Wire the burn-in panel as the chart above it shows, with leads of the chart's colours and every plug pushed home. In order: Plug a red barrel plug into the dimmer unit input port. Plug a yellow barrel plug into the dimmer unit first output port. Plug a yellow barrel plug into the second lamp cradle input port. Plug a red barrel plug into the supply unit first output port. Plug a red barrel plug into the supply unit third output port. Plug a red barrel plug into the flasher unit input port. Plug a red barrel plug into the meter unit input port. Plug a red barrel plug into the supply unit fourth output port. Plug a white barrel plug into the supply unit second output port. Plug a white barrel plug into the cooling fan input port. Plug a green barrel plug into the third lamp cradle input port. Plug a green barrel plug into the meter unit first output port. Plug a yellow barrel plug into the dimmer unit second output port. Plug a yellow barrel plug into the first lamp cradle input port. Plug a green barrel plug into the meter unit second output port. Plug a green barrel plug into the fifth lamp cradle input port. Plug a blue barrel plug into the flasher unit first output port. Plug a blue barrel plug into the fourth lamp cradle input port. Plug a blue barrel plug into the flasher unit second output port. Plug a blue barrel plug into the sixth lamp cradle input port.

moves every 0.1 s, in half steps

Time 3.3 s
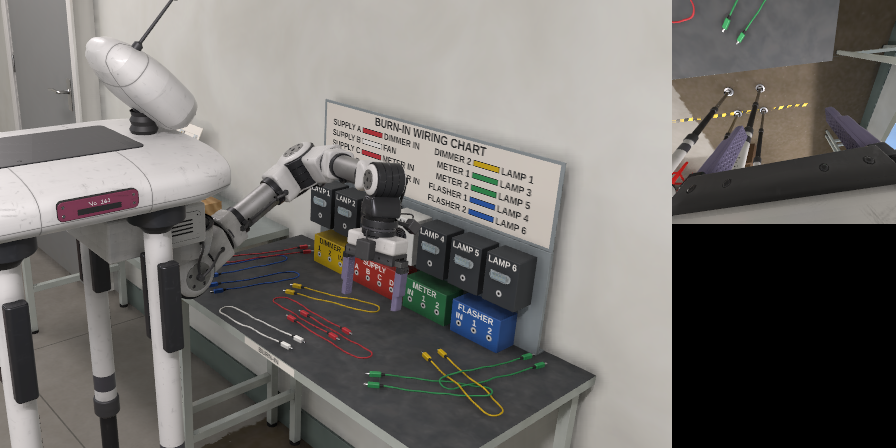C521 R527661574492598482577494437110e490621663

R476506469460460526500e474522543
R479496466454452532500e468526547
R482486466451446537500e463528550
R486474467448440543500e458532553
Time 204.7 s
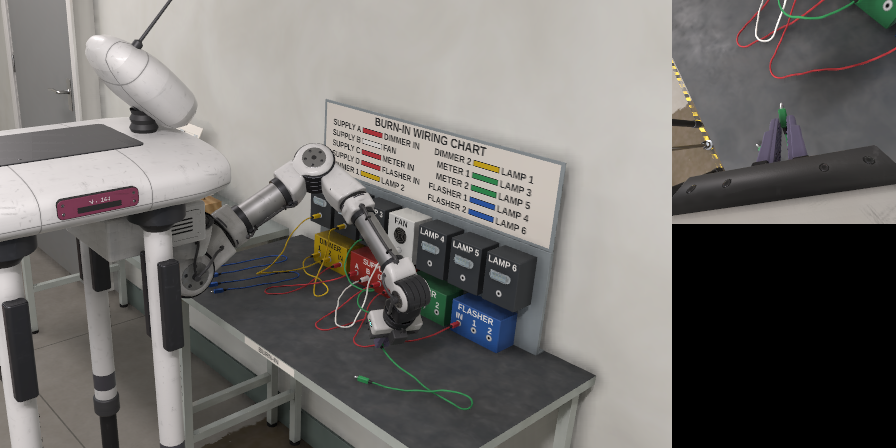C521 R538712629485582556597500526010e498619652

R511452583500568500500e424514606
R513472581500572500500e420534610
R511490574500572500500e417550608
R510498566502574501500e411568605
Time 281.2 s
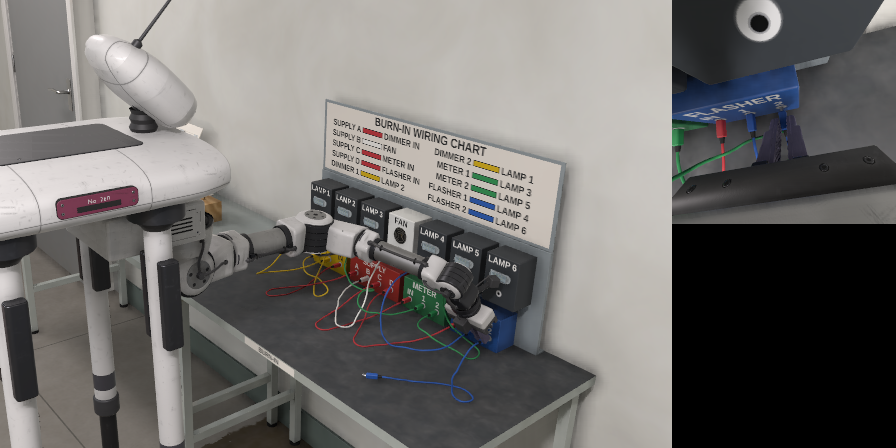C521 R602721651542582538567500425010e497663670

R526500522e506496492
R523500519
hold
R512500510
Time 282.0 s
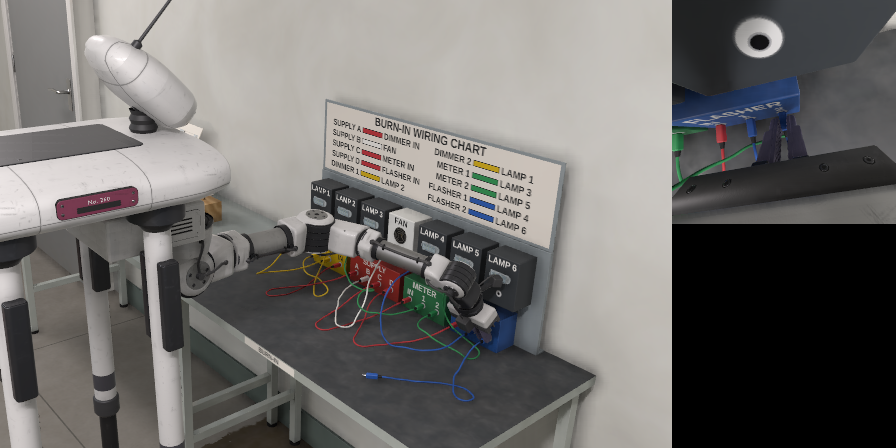C521 R603721652542583538567500425010e498663669

hold
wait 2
R502502501500500500514
hold
hold
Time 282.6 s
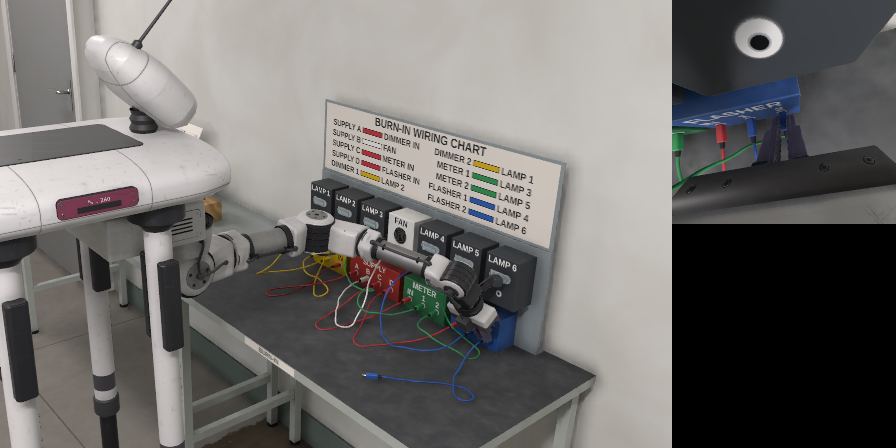C521 R603721652542583538567500425010e498663669

hold
hold
hold
R498498499
R491484489503500497500
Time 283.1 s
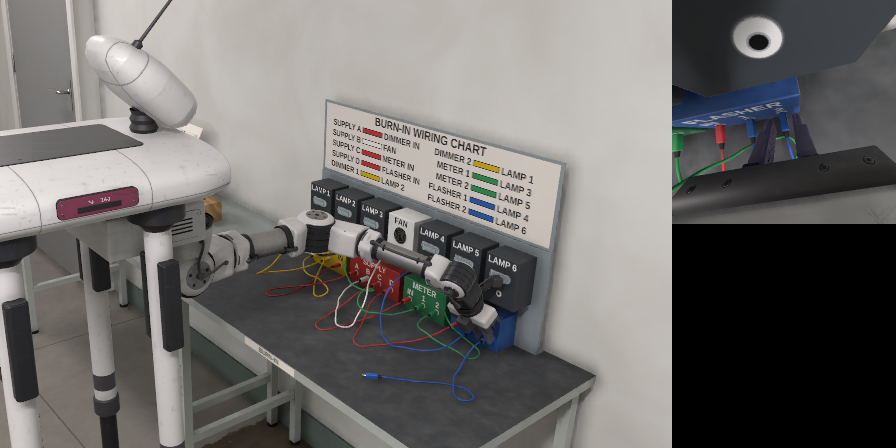C521 R603722652542583538567500425024e498663669

R477466478
R455452460e483470517
R436446446e478464520
R419446432500500500500e479462519
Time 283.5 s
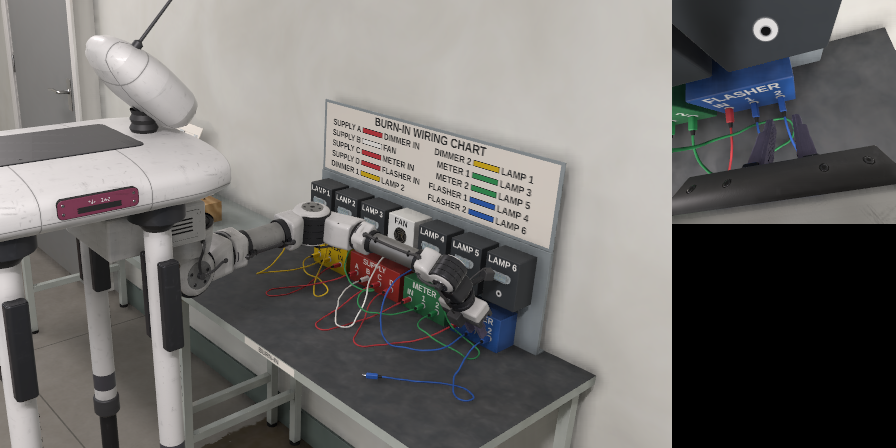C521 R595713645543581538566500425024e495658672

R410446421e484466513
R413448414500508500500e488466508
R423454411500520500500e489472507
R458468423500540500500e485482511
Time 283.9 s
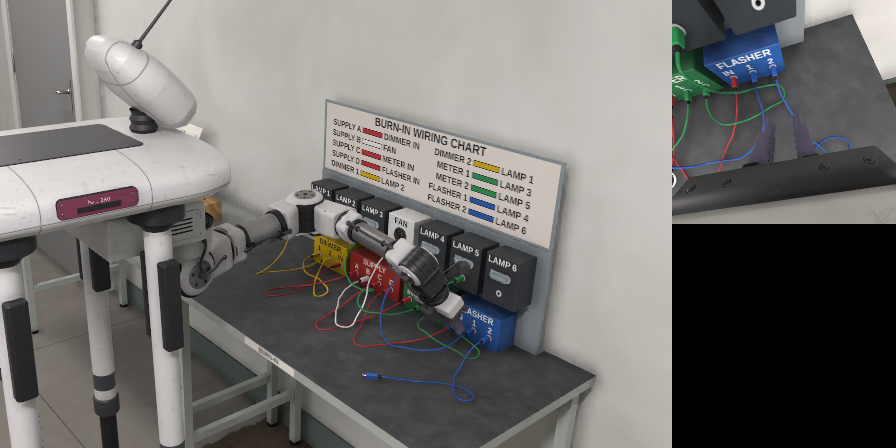C521 R579703628546581536562500421024e492652674

R493484437499560502500e481496516
R515502445500572503500e479508519
R520508446499574502500e478514520
R512514445500574500500
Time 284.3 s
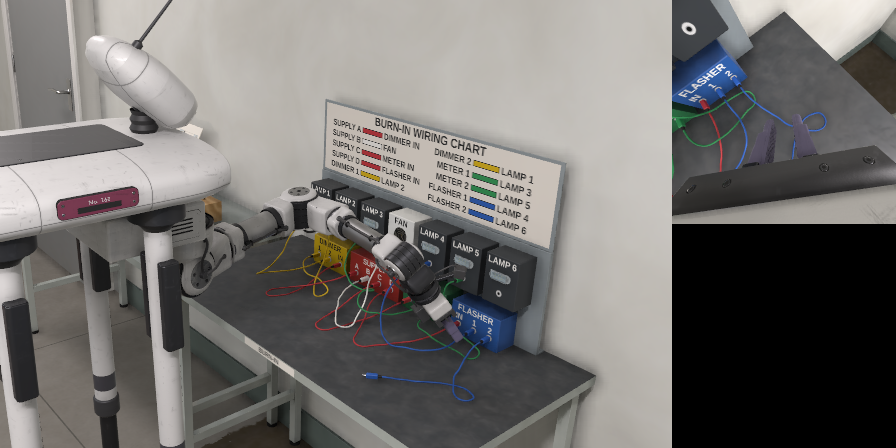C521 R579702616557581513521500402024e488652678

R507516445500574500500
R498518446499576502500
R493516447499576502500e486526514
R483512449498574499500e489524509
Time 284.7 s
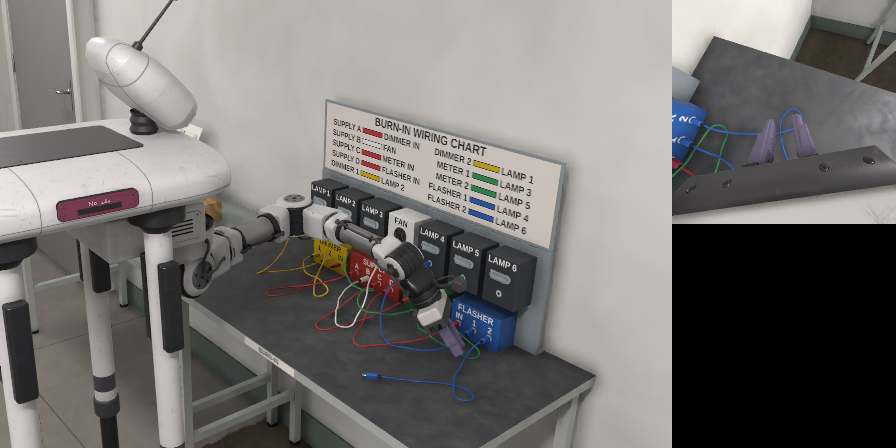C521 R579705605555582483470500405024e485658681

R478510452498574499500e494526508
R469512456499574502500e495532506
R465512460500576500500e501540498
R460508466500576500500e503542497
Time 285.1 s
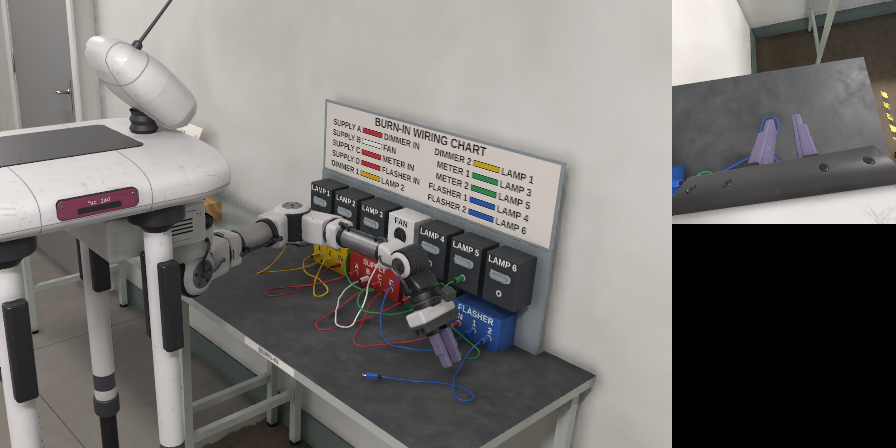C521 R574707597540582458427500431024e484664682

R455506470500576500500e505540494
R451510477500574500500e513536488
R449510483500574500500e516532484
R447508492499576502500e517526483
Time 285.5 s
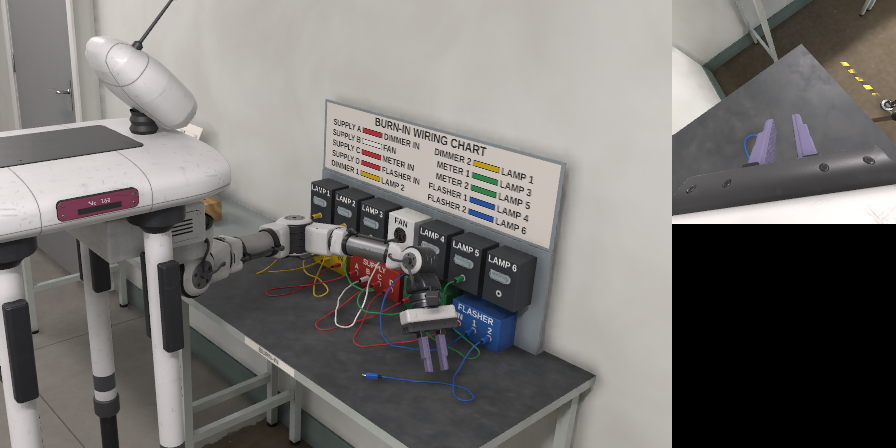C521 R564709592514582444403500476024e486671680

R446504499499576502500e517518483
R447502507500574500500e522512480
R447502513500574500500e522506480
R449500520500574500500e522502480
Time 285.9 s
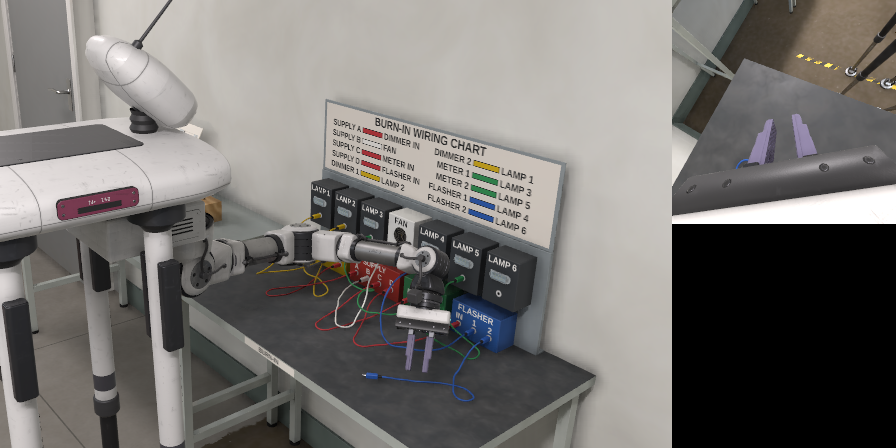C521 R554709592484581444404500527024e490674676

R451500527500574500500e522498480
R456498534500574500500e524494478
R461498540500576500500e525476479
R467500545500576500500e527448481
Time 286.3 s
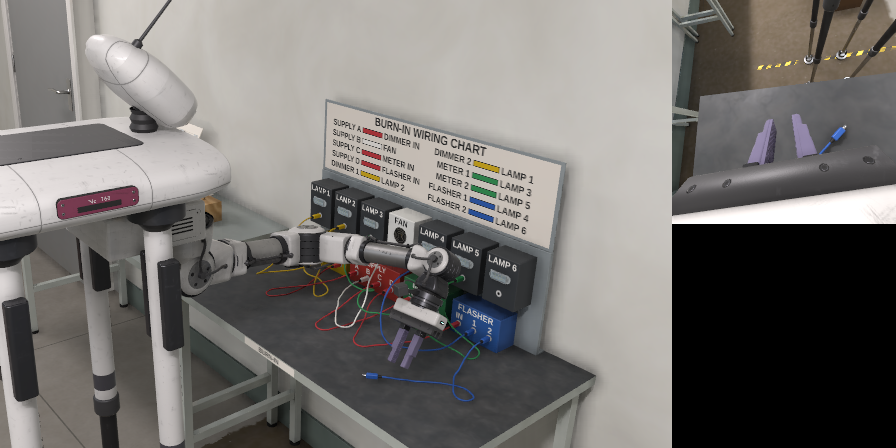C521 R544709599459581459430501571024e494672672

R472502549502574501500e523420485
R479504553502574501500e518410481
R485512555500572500500e517414477
R490524552500568500500e518430473
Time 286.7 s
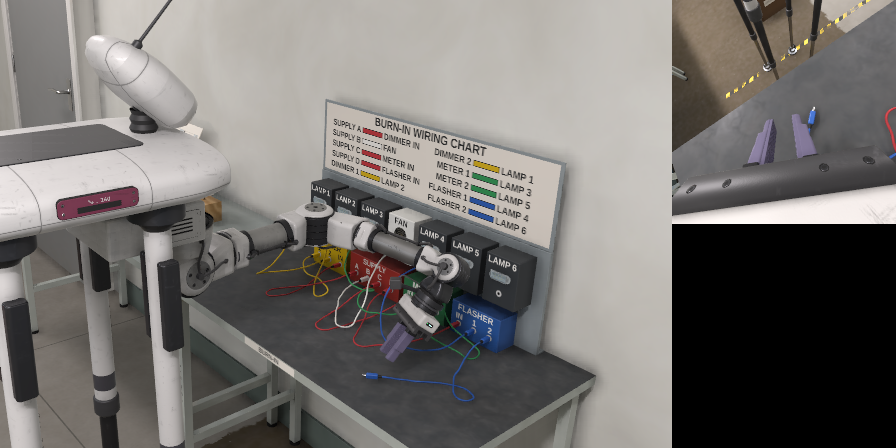C521 R540711609444581485474500597024e499656668

R493536549500560500500e513446475
R496542539500546500500e509472484
R495542527500532500500
R496530515500518500500
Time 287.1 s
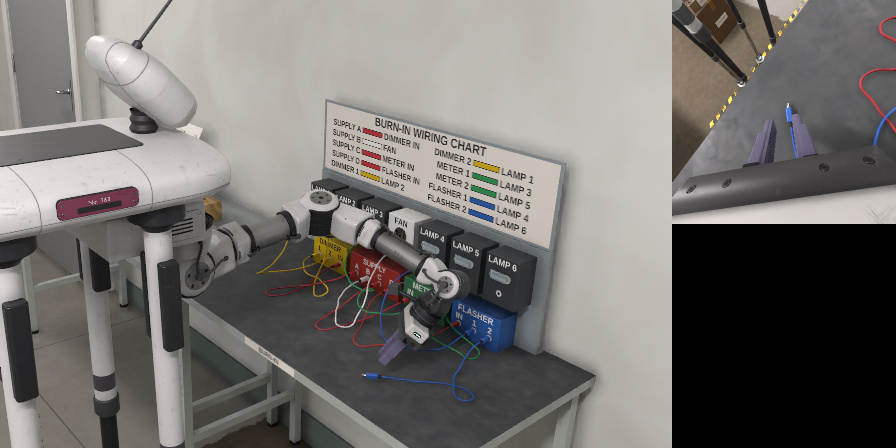C521 R538718617442581504508500600024e501650665

hold
hold
hold
R489516501501500498500
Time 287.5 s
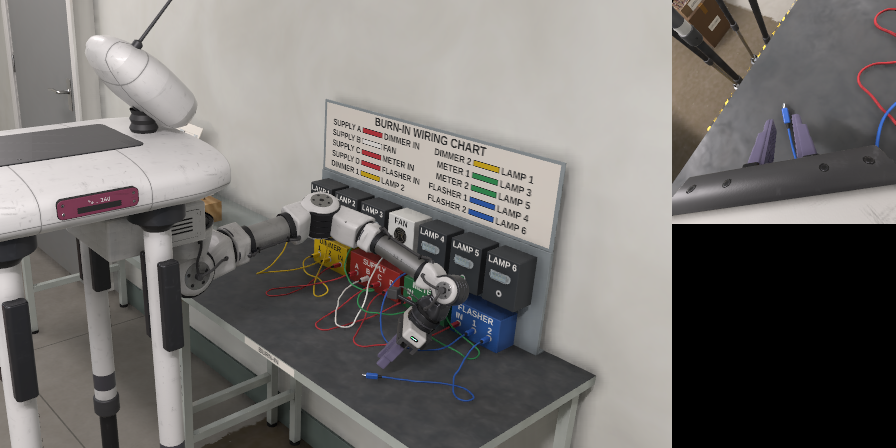C521 R538720618442581506511500599024e501651665

R478534505
R479540506
R490532502e500512503
R497522500
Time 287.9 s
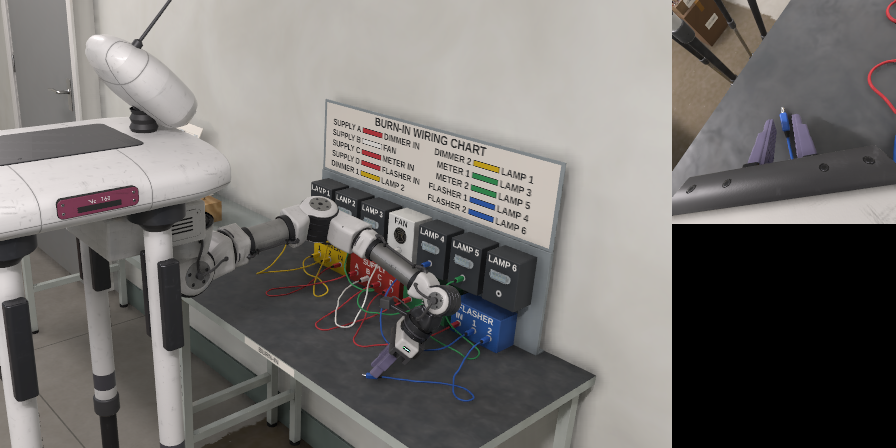C521 R534727618442581507511500599024e500654667

R500514500
hold
R500502500
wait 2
R500500500500500500476
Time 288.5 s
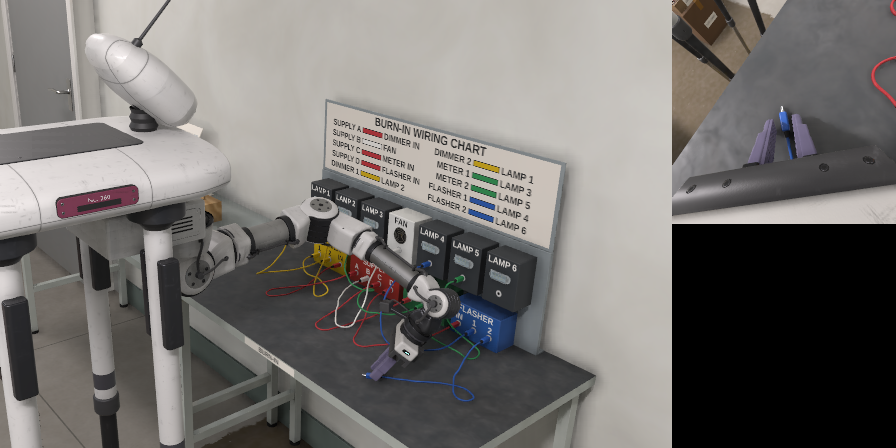C521 R534729618443582507511500599024e500655667

hold
hold
hold
hold
hold
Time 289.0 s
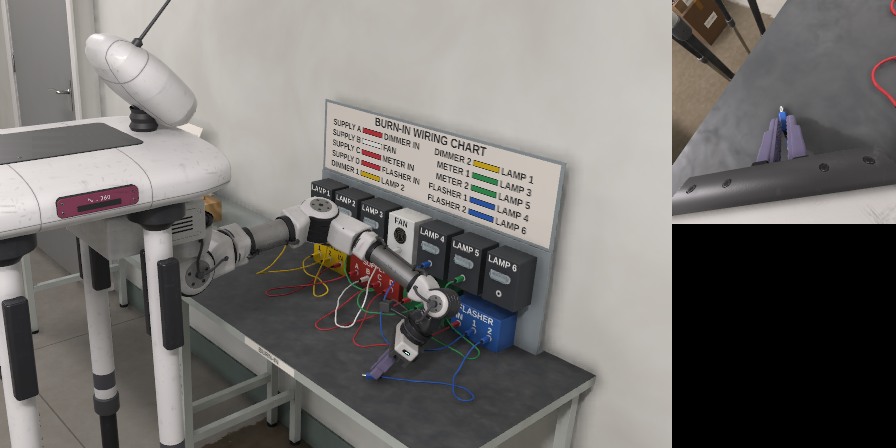C521 R534729618443582507511500599010e500655667

R500488500
R501464498500498500500
R501440490500488500500e493466502
R504424477500470500500e488458505
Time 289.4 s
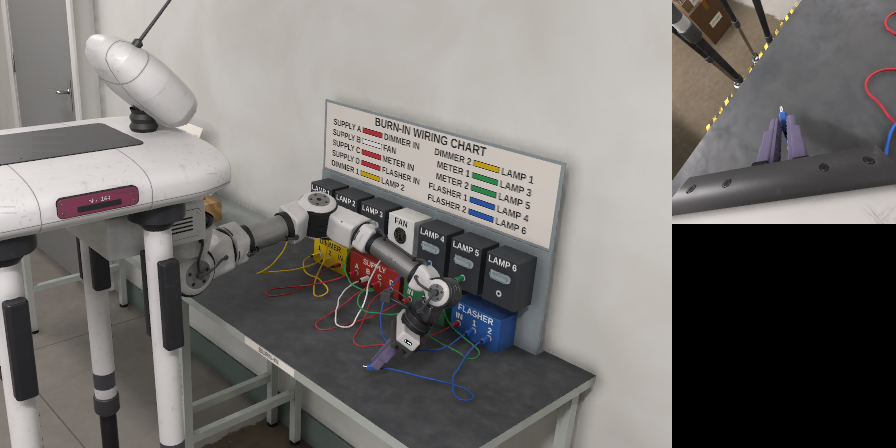C521 R535721617443582504506500600010e499652667

R505424463502452501500e486464507
R512436452499438502500e485476511
R518456447499430502500e484482513
R526470451500428500500e481488516
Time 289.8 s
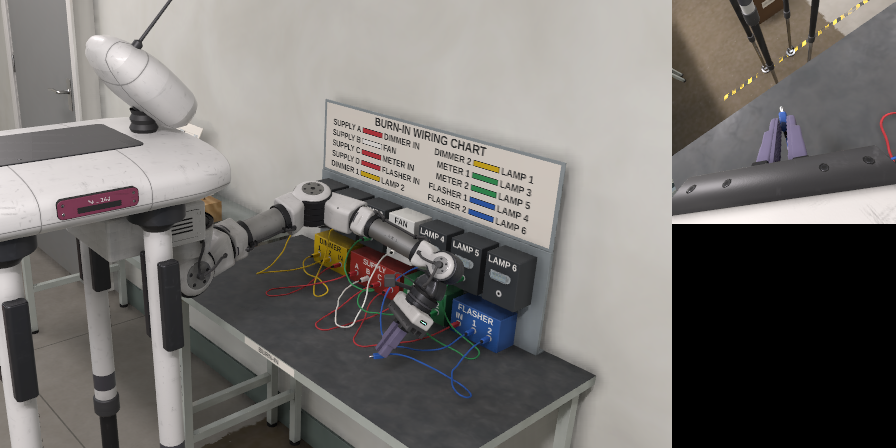C521 R538709608446581479463499593010e496646669

R530482452500428500500e484494516
R536492454500428500500e483498517
R542498460498428499500e479492519
R548500465500428497500e480492517
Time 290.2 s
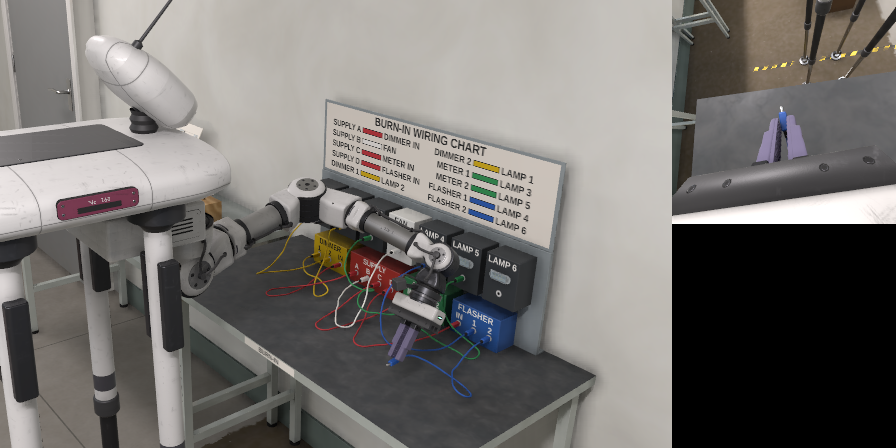C521 R545707599463581456423499564010e493644672

R551500470501428498500e479486516
R555500476500428500500e481484513
R558498484500428500500e479490516
R560492491500428497500e476494519
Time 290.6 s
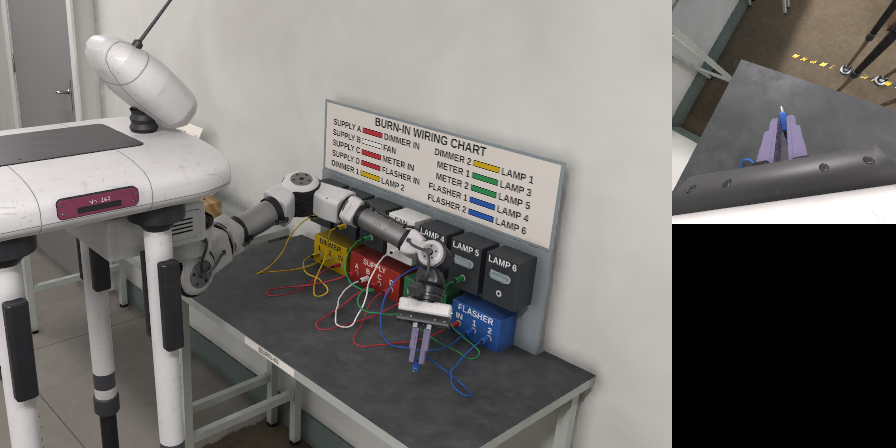C521 R556707595488582443402499519010e489642675

R562488495500428497500e480482512
R561484502501428498500e481474507
R560484509500428500500e483466501
R560484516500428500500e484466500
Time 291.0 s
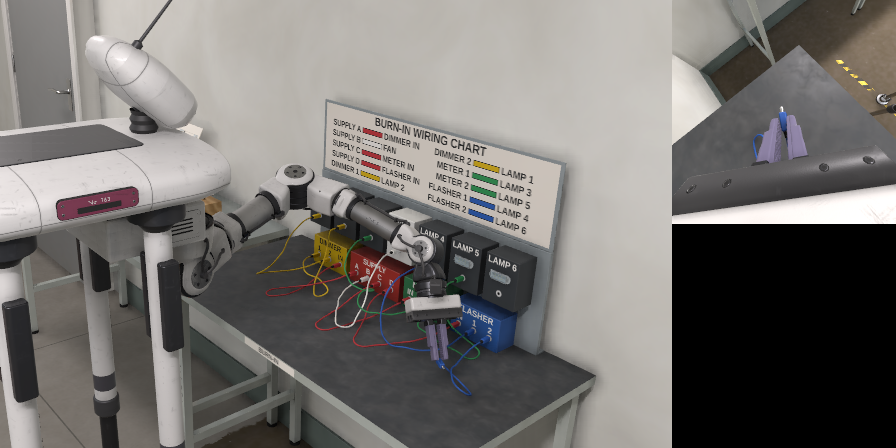C521 R569703596517582445405500469010e486637676

R557484525500428500500e486466498
R554482530501428498500e490472497
R550482534501426498500e490470494
R546482539501426498500e495470490
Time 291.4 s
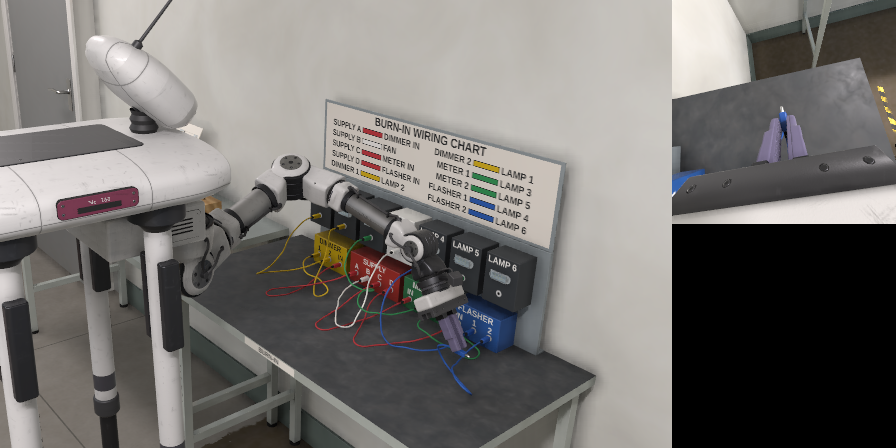C521 R579700602542582460431500427010e483631675

R541482545500426500500e498476490
R535482548500428500500e504490493
R529482553500428500500e504504498
R523482553501426498500e512522502
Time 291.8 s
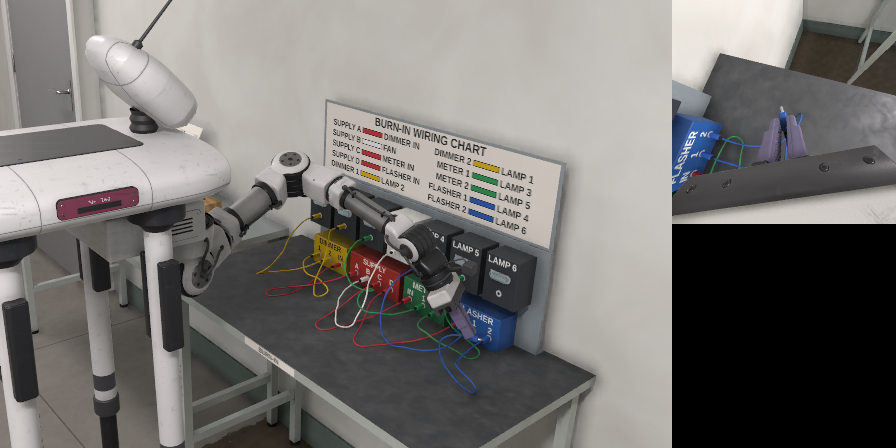C521 R586696612556582485474500403010e483629674

R516482555501426498500e517540504
R510484556501426498500e520532498
R503484558500426500500e521520491
R495482556500426500500e523512485
